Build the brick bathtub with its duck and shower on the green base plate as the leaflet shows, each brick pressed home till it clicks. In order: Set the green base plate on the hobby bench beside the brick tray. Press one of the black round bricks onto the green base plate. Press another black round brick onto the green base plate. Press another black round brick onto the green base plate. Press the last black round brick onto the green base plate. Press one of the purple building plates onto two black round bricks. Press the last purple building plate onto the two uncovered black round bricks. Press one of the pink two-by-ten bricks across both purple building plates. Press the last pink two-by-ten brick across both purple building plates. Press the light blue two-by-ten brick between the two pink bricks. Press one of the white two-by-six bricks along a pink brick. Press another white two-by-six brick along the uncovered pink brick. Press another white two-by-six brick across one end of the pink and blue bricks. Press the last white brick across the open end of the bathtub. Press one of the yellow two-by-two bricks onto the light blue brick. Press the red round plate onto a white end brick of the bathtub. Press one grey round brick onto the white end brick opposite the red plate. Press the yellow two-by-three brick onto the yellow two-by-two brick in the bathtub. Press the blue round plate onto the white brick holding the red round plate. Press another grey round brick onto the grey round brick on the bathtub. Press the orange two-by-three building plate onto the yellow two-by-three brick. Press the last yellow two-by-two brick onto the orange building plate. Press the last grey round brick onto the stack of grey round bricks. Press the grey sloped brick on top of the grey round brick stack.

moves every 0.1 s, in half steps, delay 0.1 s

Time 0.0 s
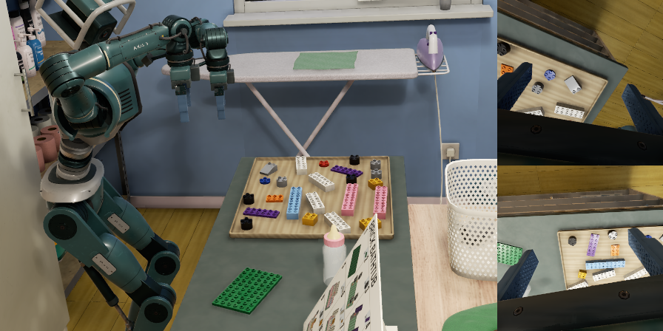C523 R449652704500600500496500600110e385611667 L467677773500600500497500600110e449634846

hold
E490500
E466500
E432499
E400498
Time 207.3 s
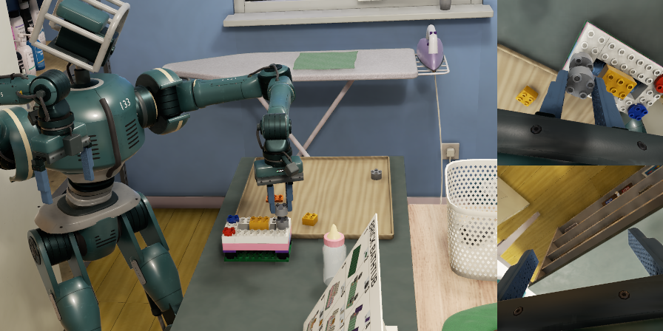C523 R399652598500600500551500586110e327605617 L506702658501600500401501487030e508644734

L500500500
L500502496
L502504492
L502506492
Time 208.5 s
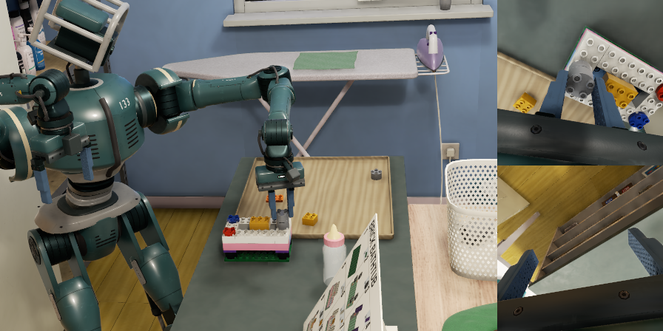C523 R399652598500600500551500586110e327605617 L506706656500600500401500487030e508645732

hold
L500510502502500500500
L500502500
L500500500500500500500
L500500500500500500510
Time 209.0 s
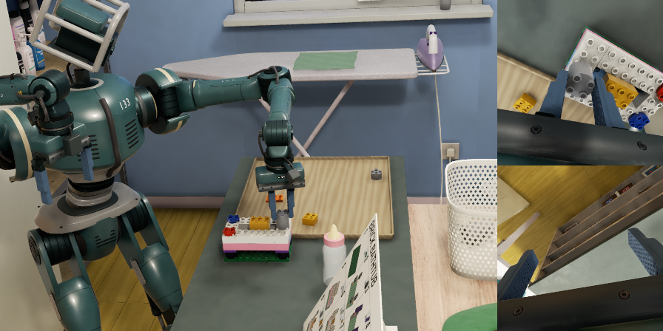C523 R399652598500600500551500586110e327605617 L506706656500600500401500487030e508645732

hold
hold
hold
L500494500
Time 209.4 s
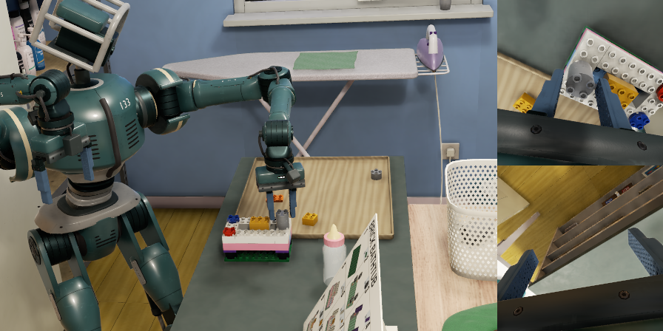C523 R399652598500600500551500586110e327605617 L506706656500600500401500487040e508645732

L500472502
L500452508500496500500
L498452534500482500500
L499470566500464500510
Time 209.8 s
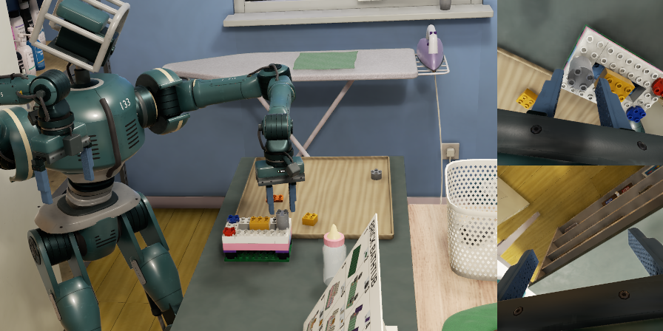C523 R399652597500600500551500586110e327605617 L506701657500600500401500486040e508643733

L499498596500450500500
L497522610500440500500
L495532616502436500500
L495534618502436502500
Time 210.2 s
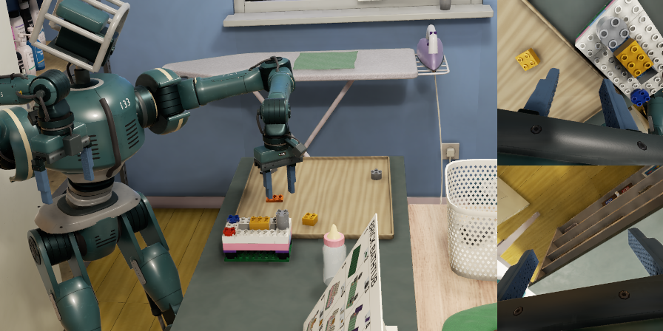C523 R399652598500600500551500586110e327605617 L506699675501600499411500454050e509644751

L495534618502436502500
L495534618502436500500
L495534618502436500500
L495534616500436500500
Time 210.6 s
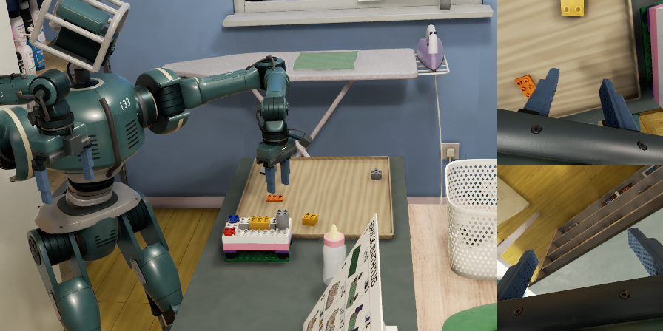C523 R399652598500600500551500586110e327605617 L505706700500600500442500419050e504650776

L497530602500444500500
L497528584502454500500
L499530562502466502500
L499530544500476502500e464518534
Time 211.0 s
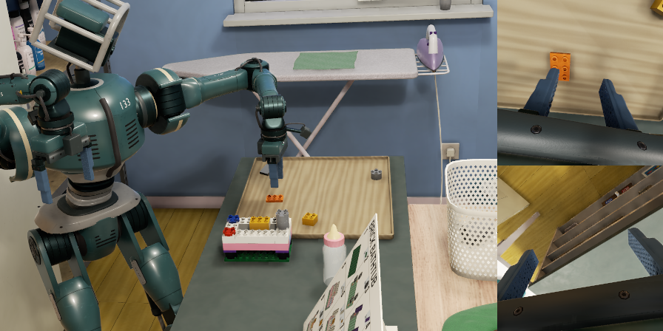C523 R399652598500600500551500586110e327605617 L505712721501600500479500402050e492657796

L500520522500488500500
hold
hold
L500500500
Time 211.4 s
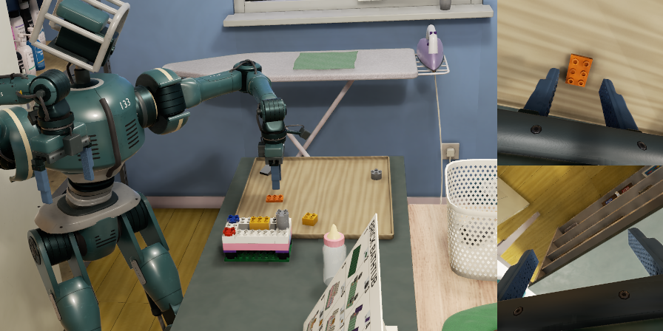C523 R399652598500600500551500586110e327605617 L505717727500600500490500400050e487659801

L500502500
L500516500
L500532500
L500542500
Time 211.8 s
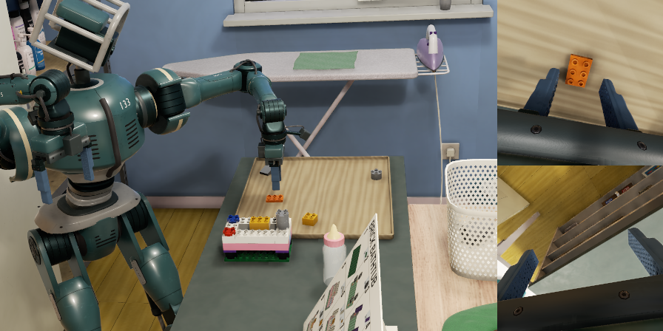C523 R399652598500600500551500586110e327605617 L505718727500600500490500400050e487659801

L500542502
L500536502
L502526500
L502514500
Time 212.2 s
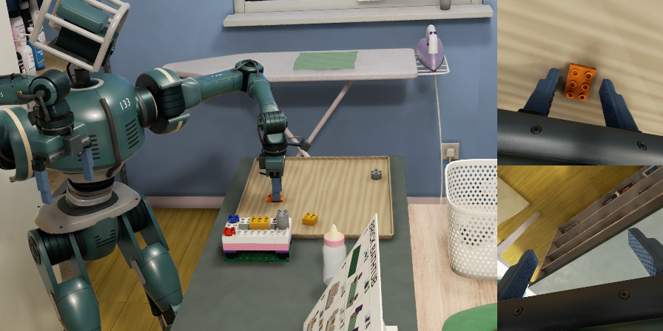C523 R399652598500600500551500586110e327605617 L505726728500600500490500400050e488658800

L500506500
hold
hold
L500500500500500500469
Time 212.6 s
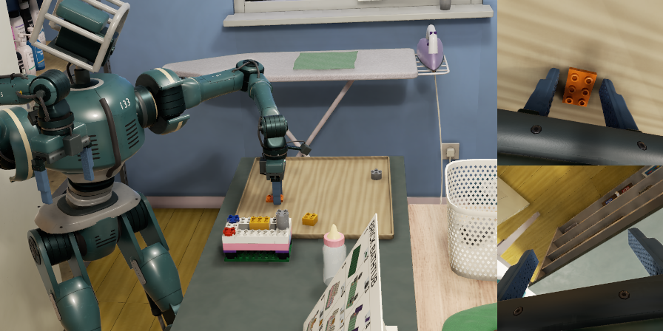C523 R399652598500600500551500586110e327605617 L505728728500600500490500400050e488658800

hold
hold
hold
hold
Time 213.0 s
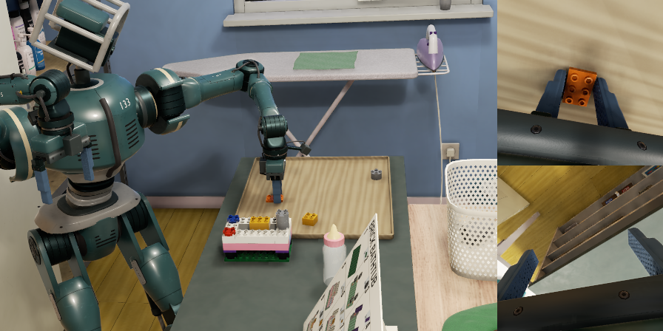C523 R399652598500600500551500586110e327605617 L505728728500600500490500400031e488658800

hold
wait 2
L498480492
L496460480
L489452456
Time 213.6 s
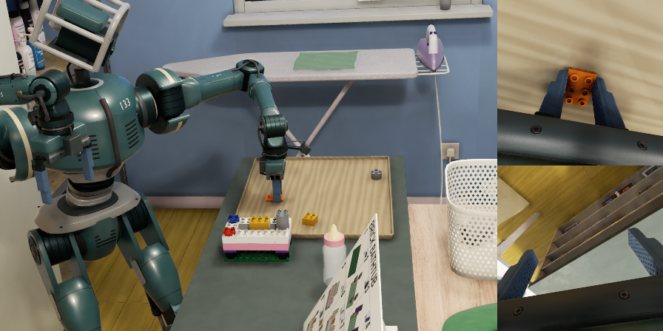C523 R399652598500600500551500586110e327605617 L505727727500600500490500400031e488658800

L485456434
L479456408502502500500
L475456390
L473456382500502500500e559458383
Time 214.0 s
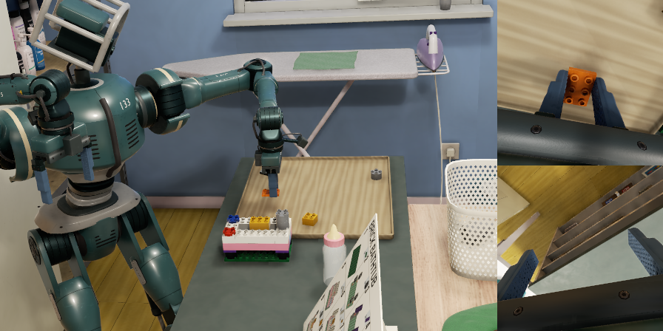C523 R399652598500600500551500586110e327605617 L502717714500600500490500401031e497655789

L473456380e547454377
L473454380498502500500
L471456380
L473456380
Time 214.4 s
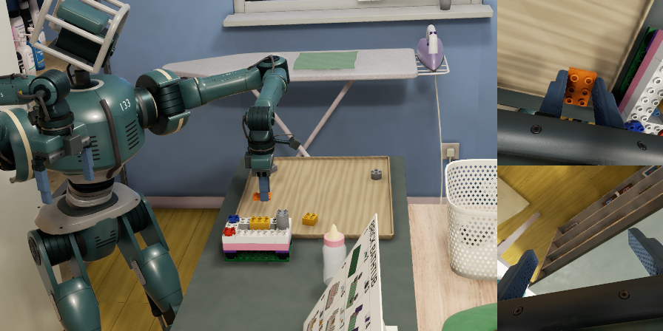C523 R399652598500600500551500586110e327605618 L496708689500600501489501401031e508646763

L473458384
L477474400498502500500
L481496422
L489518452
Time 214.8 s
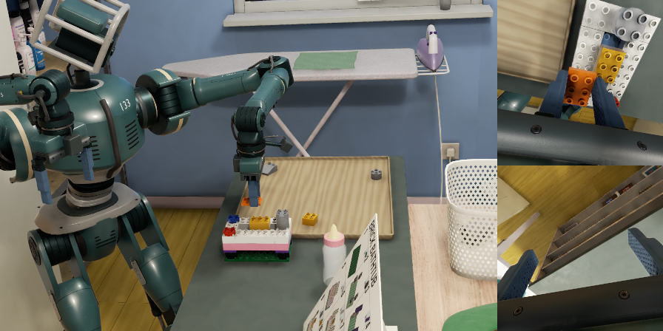C523 R399652597500600500551500586110e327605618 L490700665500600500488500401031e508640739

L496532476
L500524494
L500510500
hold
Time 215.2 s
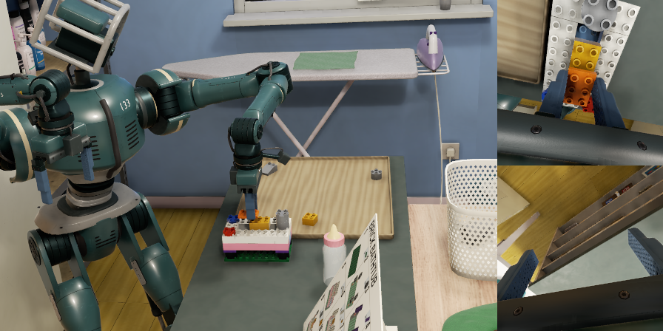C523 R399652598500600500551500586110e327605618 L488704659500600500487500401031e507642732

hold
L506502500
L510502498502502500500
L512504498
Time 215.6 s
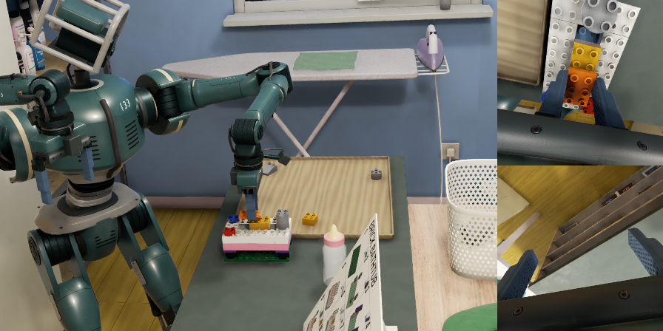C523 R399652598500600500551500586110e327605617 L489705659500600500487500401031e508642732

L512504498
L508506500
L504510500
L500516502
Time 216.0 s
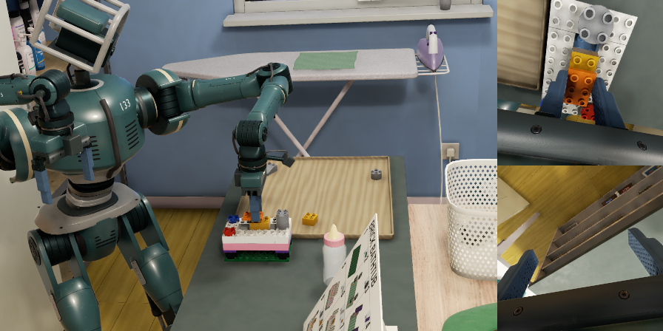C523 R399652598500600500551500586110e327605618 L491706658500600500486500401031e508643732

L500520502
L500522504502500500500
L500526506
hold
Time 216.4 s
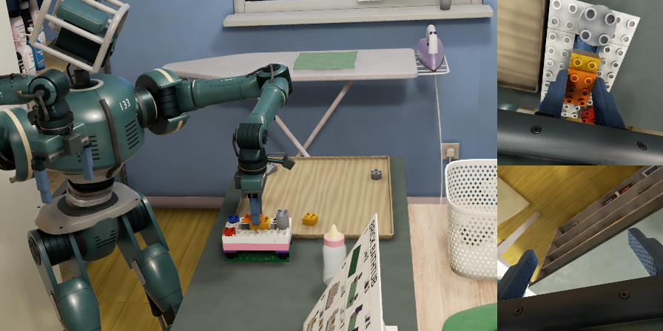C523 R399652598500600500551500586110e327605618 L491707658500600500487500401031e508644732

hold
L500524506504500502500
hold
L500522504
L500512502502500500500
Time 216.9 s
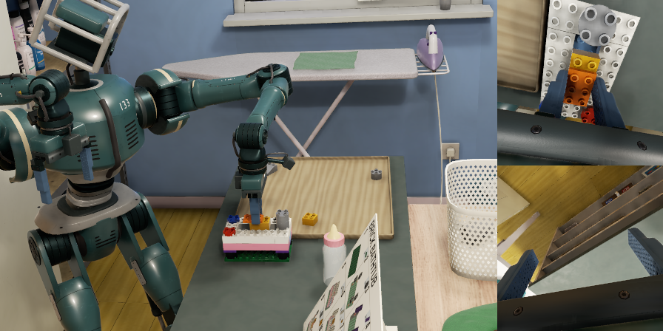C523 R399652598500600500551500586110e327605617 L491707658500600500487500401031e508644732

L500502502
L500500500
L500500500500500500510
hold
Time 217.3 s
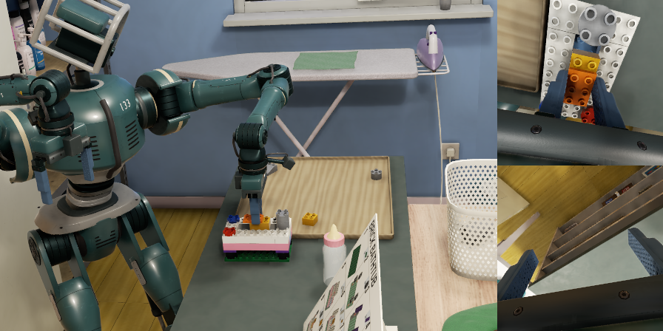C523 R399652598500600500551500586110e327605617 L491707658500600500487500401031e508644732

hold
hold
L500496500
L500476500
L500454504e498476506
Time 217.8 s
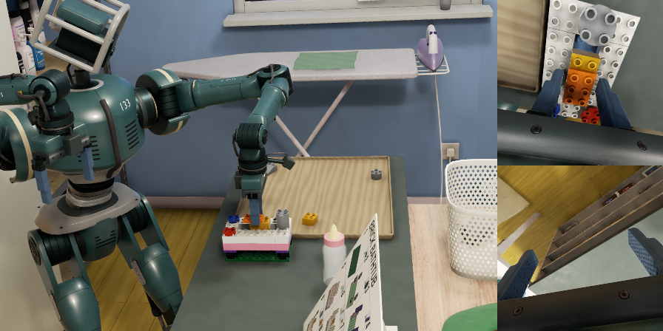C523 R399652598500600500551500586110e327605618 L491707658500600500487500401041e508644732

L506446522500504500500e500474524
L515452544500510500509e503478546
L531482570500514500500e507500574
L547514587500518500500
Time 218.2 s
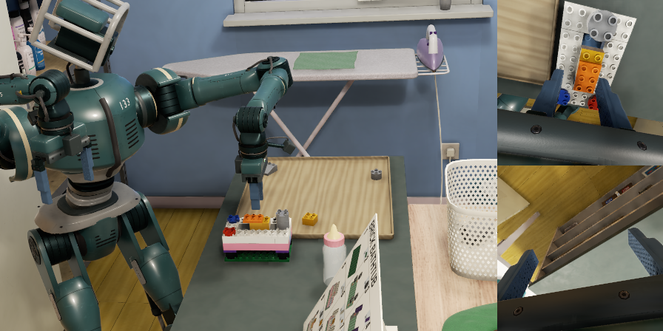C523 R399652597500600500551500586110e327605617 L492697663500600500483500401042e508639737

L563534589500520500500
L575538581502522500500
L587538567502522500500
L593538553500520500500
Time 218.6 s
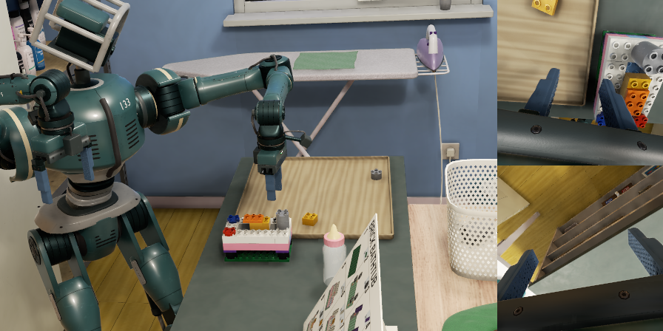C523 R399652598500600500551500586110e327605617 L505702680500600500470500405050e509645756

L584542537500516500500
L568544523500514500500
L544546511
L524542504500504498500e502506494
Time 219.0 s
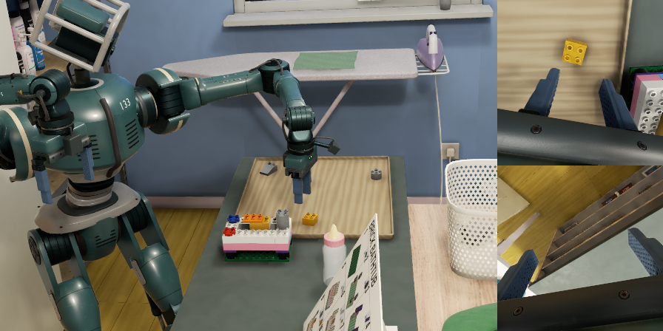C523 R399652598500600500551500586110e327605617 L522711689500600500458500409050e508649763

L508526500e500500498
L502508500
hold
hold
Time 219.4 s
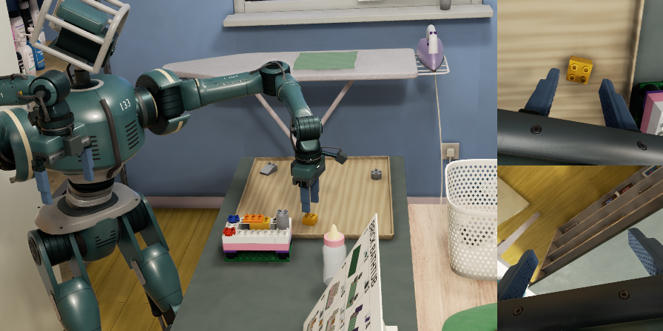C523 R399652597500600500551500586110e327605617 L525717690500600500456500410050e508650763

L498522502
L498544502
L498550504
L500540502
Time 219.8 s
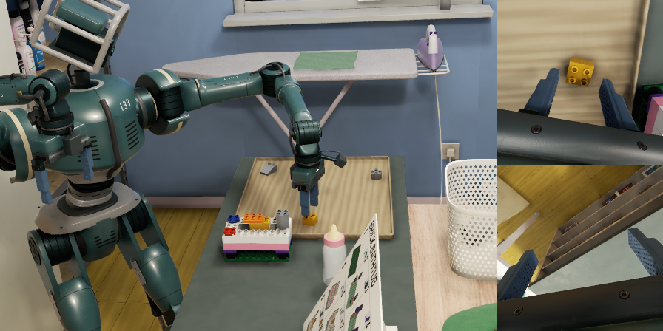C523 R399652598500600500551500586110e327605618 L525721690500600500456500410050e508651762

L500524500
hold
hold
L500500500500500500469
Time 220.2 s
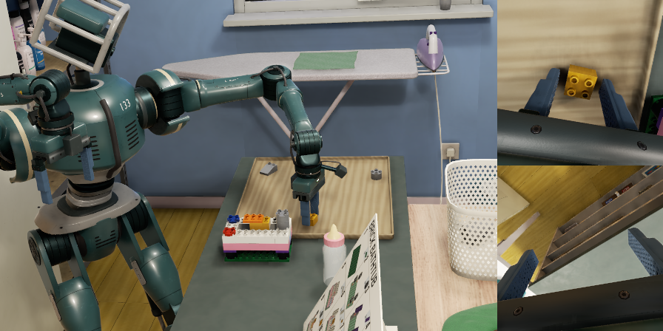C523 R399652598500600500551500586110e327605618 L525727690500600500456500410050e508653762

hold
hold
hold
hold
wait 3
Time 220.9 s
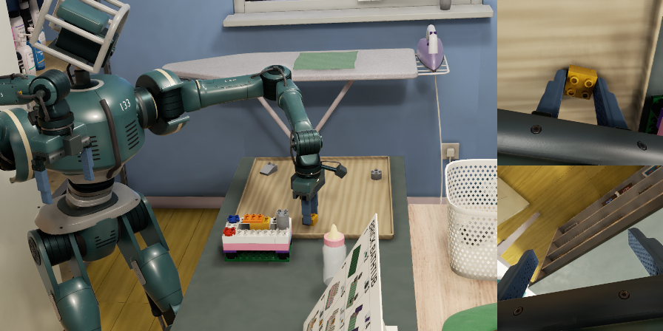C523 R399652598500600500551500586110e327605618 L525727690500600500456500410031e508653762

hold
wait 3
L498478500
L494456500
L480440496500496500500
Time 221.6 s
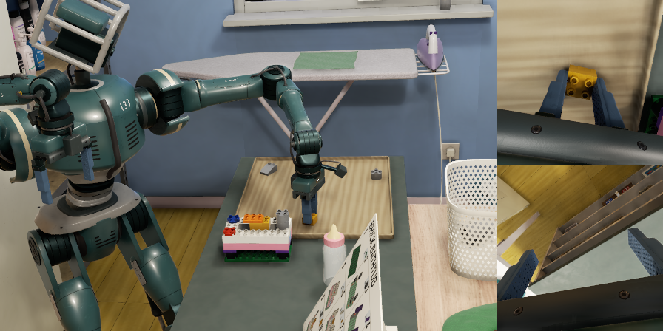C523 R399652597500600500551500586110e327605618 L525725690500600500456500410030e508653762

L460436488500492500500
L430436475500486500500e500472494
L406442463500482500500
L399446447500480500500
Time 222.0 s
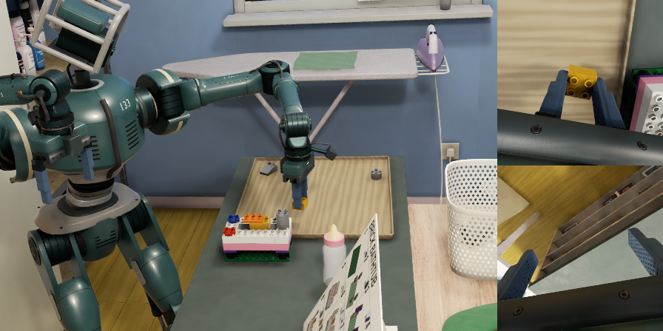C523 R399652598500600500551500586110e327605617 L517712688501600500462500408030e508649763

L407448433500480502500
L419448417500480502500
L431452409500478502500
L449470415500482500500
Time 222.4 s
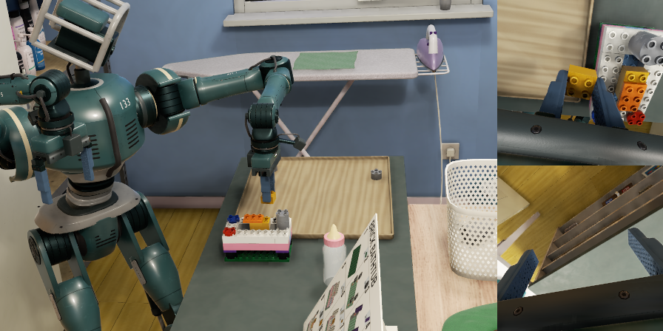C523 R399652598500600500551500586110e327605617 L497701674501600500475500403030e509643749

L467490430500486500500e489482424
L483514456500492500500e491492452
L494530478498496500500
L498526492498498500500
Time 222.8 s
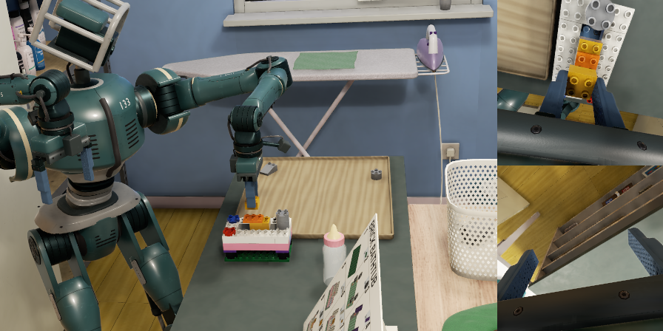C523 R399652597500600500551500586110e327605617 L489698660501600501486501401030e507639733

hold
hold
hold
L506500500
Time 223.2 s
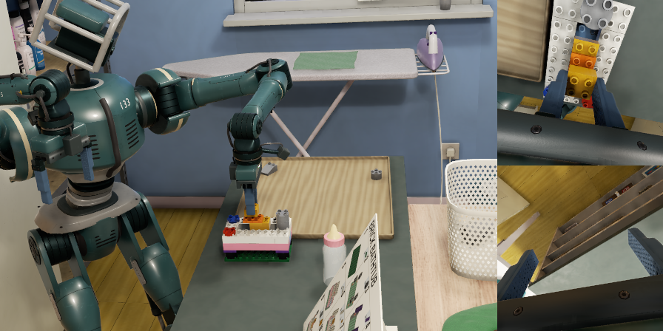C523 R399652598500600500551500586110e327605617 L488701659500600500487500401030e507640732

L510502500
L512504500
L512506498502498500500
L508508498
